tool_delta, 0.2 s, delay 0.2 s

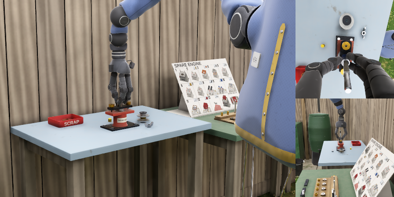R -118 399 2045, 2 100 -3, 64 -4 -76, 11, tips 0 -19 176, 15 14 178, -15 16 178. Base. Camera 1322, 0 19 98, 100 -1 0

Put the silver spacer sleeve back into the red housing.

R500500500500500500506t500496500i500504500m500504500 B500500500
